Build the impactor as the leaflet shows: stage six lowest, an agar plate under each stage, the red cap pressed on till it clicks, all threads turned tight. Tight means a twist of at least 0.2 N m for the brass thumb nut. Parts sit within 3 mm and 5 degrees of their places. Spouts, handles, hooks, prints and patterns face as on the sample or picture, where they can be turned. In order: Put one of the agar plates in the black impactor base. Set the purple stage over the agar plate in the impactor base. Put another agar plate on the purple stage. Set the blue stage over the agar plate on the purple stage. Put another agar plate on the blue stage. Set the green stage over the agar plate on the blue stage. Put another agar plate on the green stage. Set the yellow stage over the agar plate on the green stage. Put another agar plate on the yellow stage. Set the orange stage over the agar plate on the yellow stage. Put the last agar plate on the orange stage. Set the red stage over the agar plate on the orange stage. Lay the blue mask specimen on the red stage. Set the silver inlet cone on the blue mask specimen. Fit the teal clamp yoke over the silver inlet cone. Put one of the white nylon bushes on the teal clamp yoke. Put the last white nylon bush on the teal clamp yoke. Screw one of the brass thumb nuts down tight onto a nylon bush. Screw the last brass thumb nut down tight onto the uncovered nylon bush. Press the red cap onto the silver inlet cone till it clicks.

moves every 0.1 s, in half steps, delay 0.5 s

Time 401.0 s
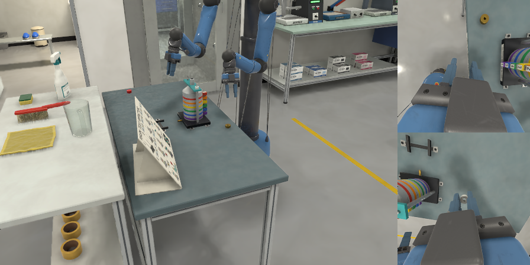C529 R455653705481597485434499575019e494636777 L540679676506590456401501488034e590657752

R551472441498484500500
R536492458500486500500
R521508473500488500500
R509510486498492500500
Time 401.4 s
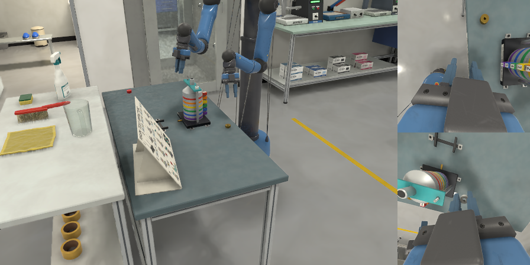C529 R467645690483597483428499569019e497629768 L540679676506590456401501488034e590657752

hold
hold
hold
hold
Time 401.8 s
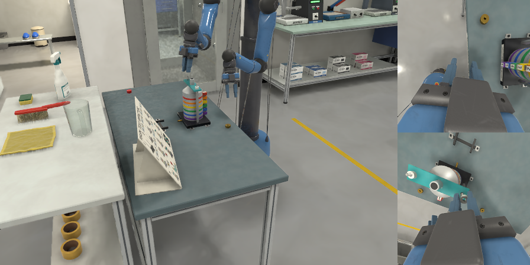C529 R477641678484597481421499561019e501620760 L540679676506590456401501489034e590657752

R500512504500500498500
R502526506
R500530504
R500524500
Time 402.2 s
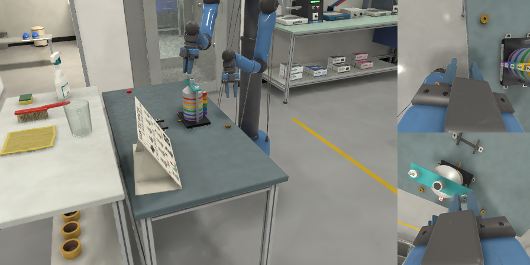C529 R477642677485597480419500559019e502620759 L540679676506590456401501489034e590657752

R500524500
R502522500
R502512500
hold
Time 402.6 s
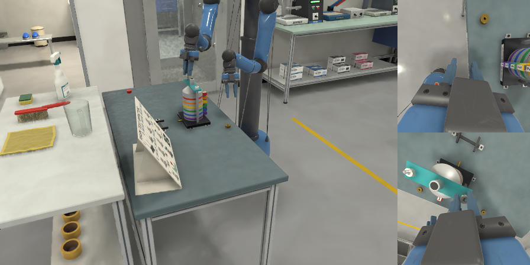C529 R478646678486597480419500559019e502622760 L540679676506590456401501489034e590657752

hold
R500500502500500500515
hold
hold
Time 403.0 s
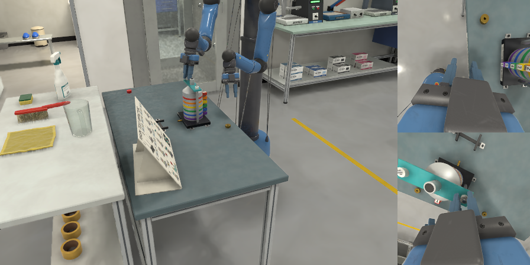C529 R478651678486597480419500559019e502624762 L540679676506590456401501489034e590657752

R500500500
hold
hold
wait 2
R500474500 L495506478506500502518
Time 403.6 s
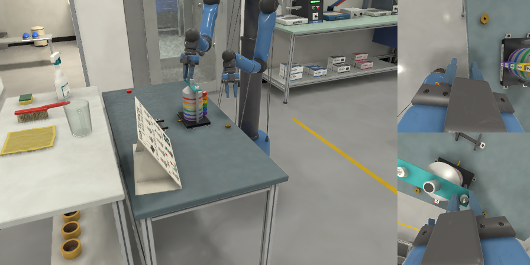C529 R478651678486597480419500559033e502624762 L540679676506590456401501489034e590657752

R498450504500498500500 L490512452514498503500
R489456521500492500500 L486516431520496503500
R480478539502486500500 L484516419522498503500
R473504551502482500500 L482512415522498503500
R469524560500482500500 L482510417524498503500
R467542570500482500500 L482512417524496505500
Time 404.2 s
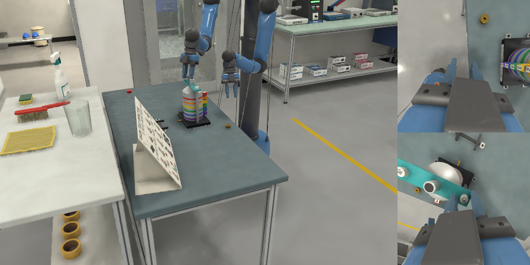C529 R478649678486597480419500559034e502623762 L539680675505591458401500489034e589657751

R464550576500480500500 L482518417522496505500
R462556580500480500500 L484528429522498503500
R462558582500478500500 L487536445520498503500
R462558582502478500500 L492536466514498503500
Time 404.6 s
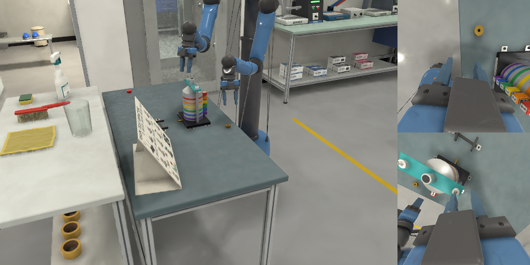C529 R474643685488597479414500551034e500626765 L536683657504596474401500486052e579652734

R460560582502480500500 L495530486508500504500
R460560582500480500500 L500518498502500502500
R462558582500478500500
R464554580502480500500
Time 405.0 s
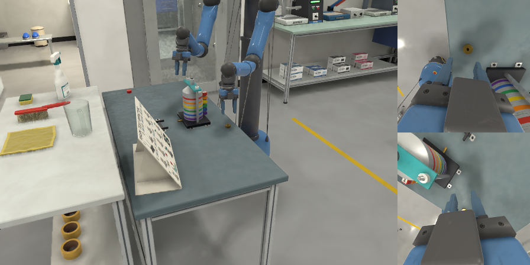C529 R466654702491597477407500538034e497638779 L532688640502600492401501484052e571639713

R466548572500482500500
R473538555500486500500
R482524537500490500500
R491512518
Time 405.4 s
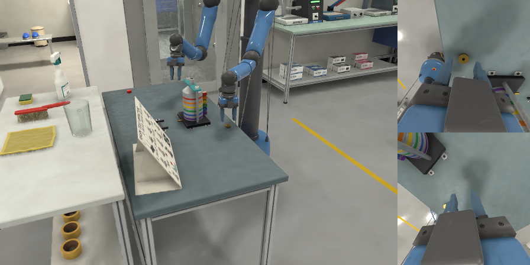C529 R456669722495597476402500520034e497649799 L531694635500600500401500483052e569633705

hold
R500500502502500502500
hold
R502498500500500500500
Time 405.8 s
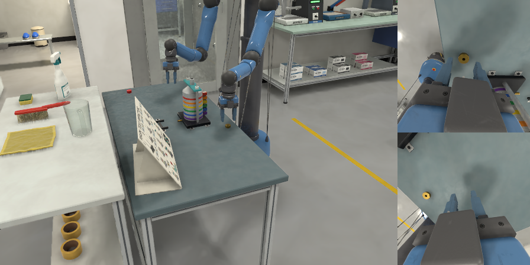C529 R450678735499597475400501508034e497652807 L531694635500600500401500483052e569633706

L500502500500500500493
L498516500
L498530502
L500536502
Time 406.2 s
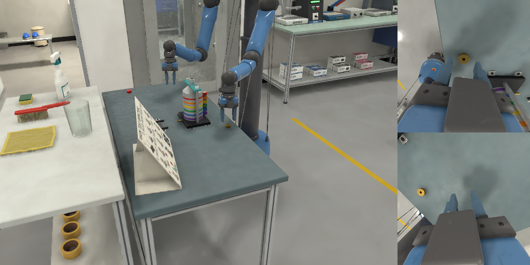C529 R449680738499597475400500506034e498653808 L531694635500600500401500483052e569633706

L500532500500500500494
L500526500
L500520502
L500510502
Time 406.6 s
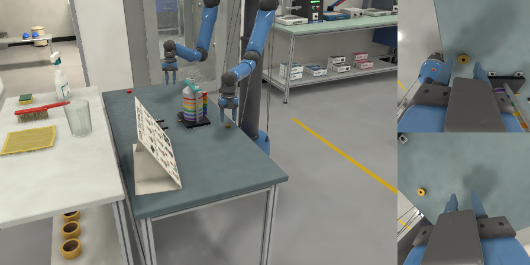C529 R449679738499597475400500506034e498653808 L531696635500600500401500483052e569633705

L500502500
hold
L502500500500500500493
hold
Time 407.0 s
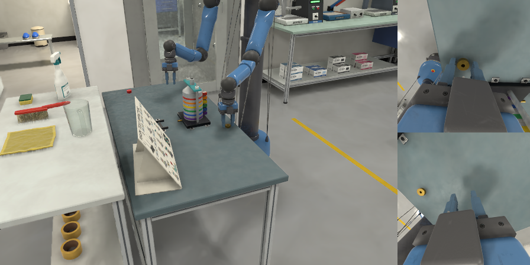C529 R449679737499597476400500506034e498653808 L531704635500600500401500483039e569632705

hold
L500498500
L500498500500500500493
hold
L500500500500500500493
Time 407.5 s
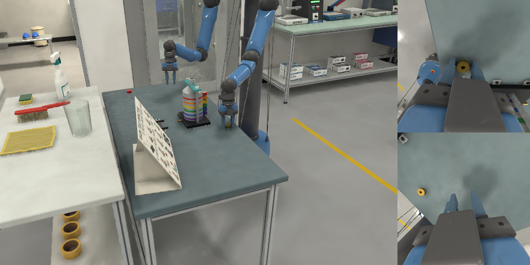C529 R449679738499597476400500506034e498653808 L531705635500600500401500483039e569632705

hold
hold
hold
hold
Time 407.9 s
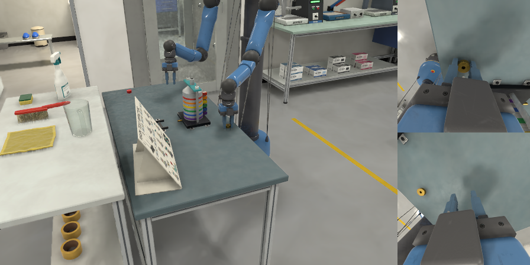C529 R449679737499597476400500506034e498653808 L531705635500600500401500483028e569632705

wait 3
L500476500
L498452502500496500500
L480442505500484500500
L464446510500472500500
L456452510500470500500
L456462510502472500500
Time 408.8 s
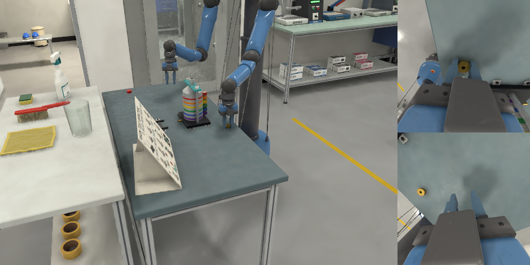C529 R449679738499597476400500506034e498653808 L531705635500600500401500483028e569632705

L466470506500476500500
L478480505500484500500
L490488503
hold
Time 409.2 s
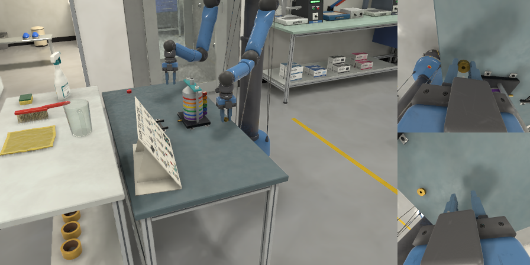C529 R449679738499597476400500506034e498653808 L527694636500600500404500472028e567632706

hold
hold
R500496500 L500494500
R500482500e500482500 L500482500e500482500
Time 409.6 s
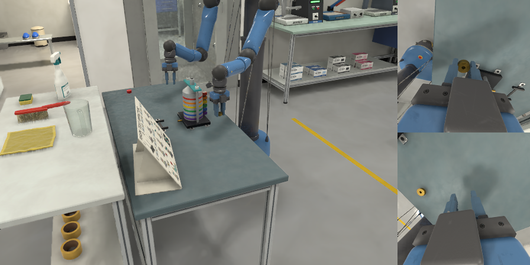C529 R449679737499597476400500506034e498653808 L519687638500600500410500456028e563630705

R500464500e500464500 L500464502e500464500
R500452500e500456500 L500452502e500456500
R500452502e498458498 L500452502e500458500
R500456502e500460500 L500456500e500460500
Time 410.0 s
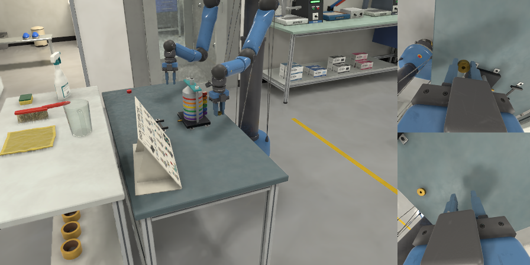C529 R449679737499597476400500506034e498653808 L519687638500600500411500455028e563629705

R500470500e502462502 L500468500e500460500
R500488500e502478502 Le500478500
hold
hold
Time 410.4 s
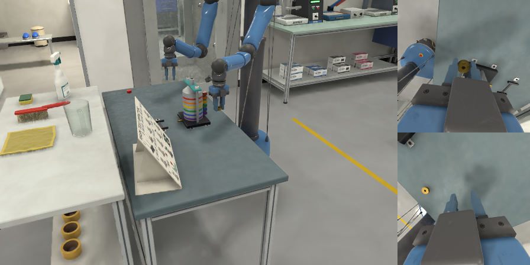C529 R449671737499597475400500506034e498646808 L519678638500600500411500455028e563623705

hold
hold
L486476501500488500500
L472452499500476500500
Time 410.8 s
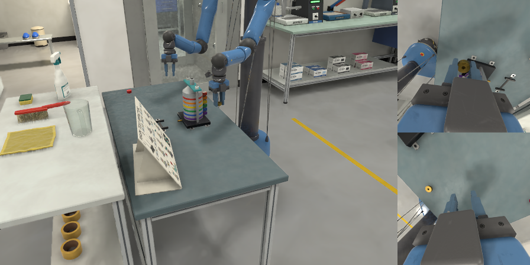C529 R449666738499597476400500506034e498639808 L519673638500600500411500455028e563615705

L462432498500470500500
L458422498500466500500
L454418502500464500500
L454420506500462500500
L451424513500462500500
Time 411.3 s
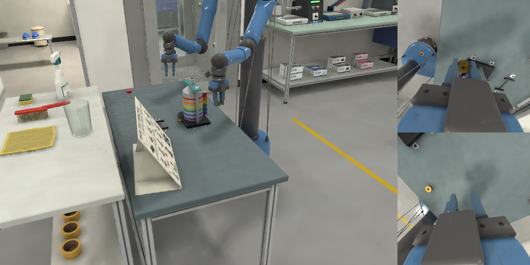C529 R449666737499597476400500506034e498639808 L518672638500600500412500452028e562615705

L445434519500464500500
L443452523500466500500
L445472525500468500500
L461496520500476502500
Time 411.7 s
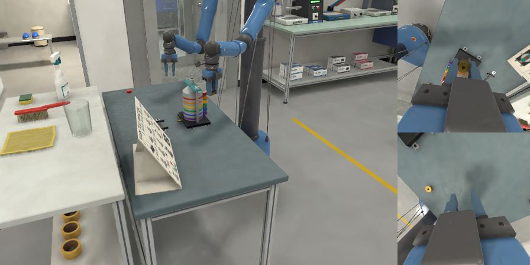C529 R449666737499597476400500506034e498639808 L509655638500600500427500432028e556608702

L477512511500484502500
L490512504500492500500
hold
hold
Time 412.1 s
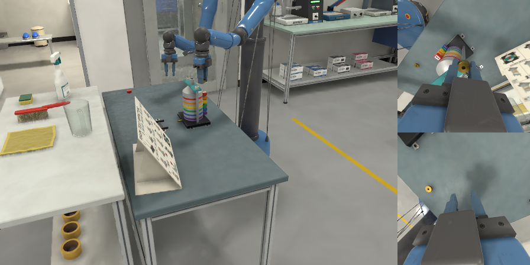C529 R449666737499597476400500506034e498639808 L497641641500600500449500414028e548599701

hold
L500514502
L502526500
L502528500
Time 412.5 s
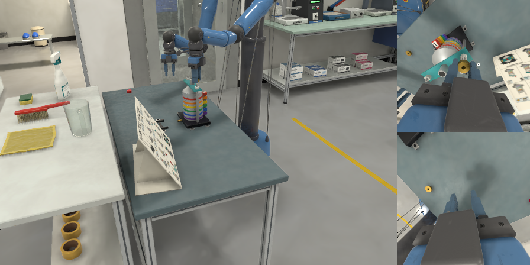C529 R449666738499597476400500506034e498639808 L491642644500600500461500408028e544597702

L500520500
L500512500
hold
hold
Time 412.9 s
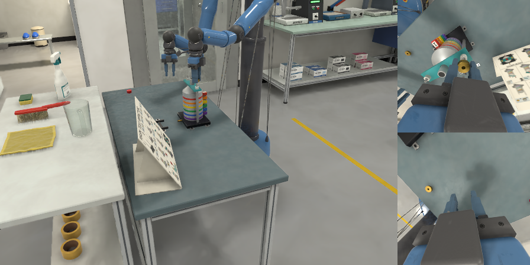C529 R449666738499597476400500506034e498639808 L491643644500600500461500408028e544597702

R500500498
L502508500500506500500
L502508500500544500500
L502508500500584500500
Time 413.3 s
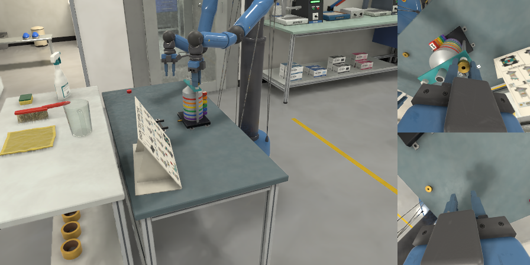C529 R449666738499597475400500506034e498639808 L491647644500600500461500408028e545597702

L502508500500604500500
L502508500500608500500
L500508500500606500500
L500508500500606500500
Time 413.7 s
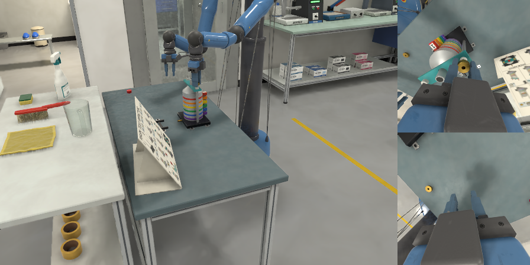C529 R449666738499597475400500506034e498639808 L491647644500600500459500409028e545597702

L500508500500608500500
L500508500500608500500
L500508500500606500500
L500508500500606500500
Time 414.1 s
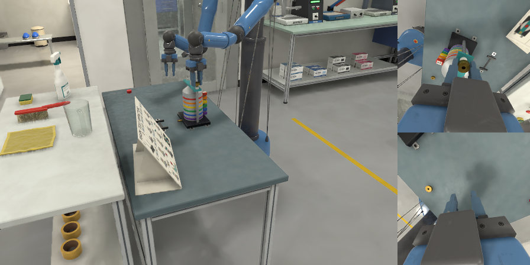C529 R449666738499597475400500506034e498639808 L491647644500600500409500457028e545598702

L500508500500608500500
L500508500500608500500
L500508500502606500500
L500508500502606500500
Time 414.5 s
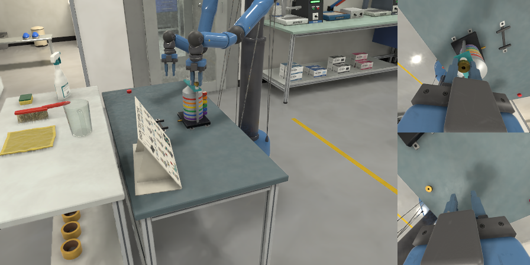C529 R449666738499597475400500506034e498639808 L491647644500600500407500536028e545598702

L500508500500608500500
L500508502500608500500
L500508502500606500500
L500508502500608500500
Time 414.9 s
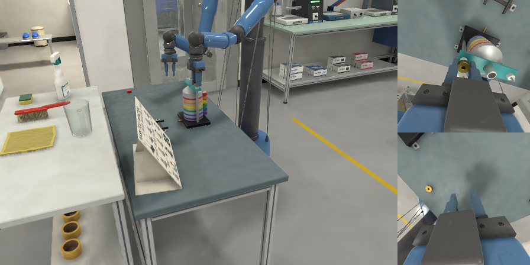C529 R449666738499597475400500506034e498639808 L491647644500600500461500592028e545598702

L500508502500608500500
L500508502500608498500
L500508502500608498500
L500508502500608500500
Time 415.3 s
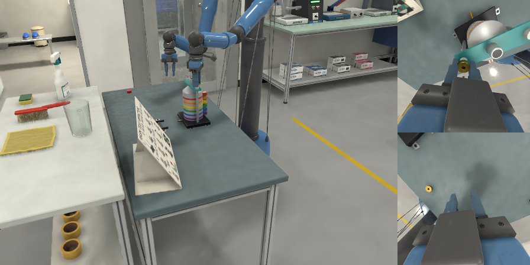C529 R449666738499597475400500506034e498639808 L491647644500600500539500592028e545598702

L500508502500606500500
L502508502500598498500
L502508502500562500500
L502508502500524500500
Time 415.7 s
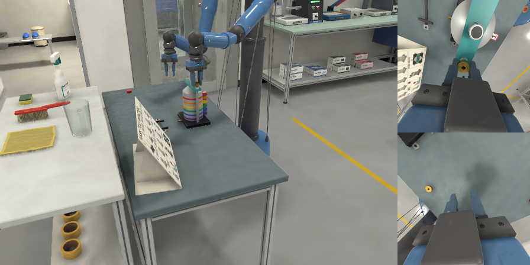C529 R449666738499597475400500506034e498639808 L491647644500600500594500535028e545598702

hold
hold
L502508502500500498510
hold
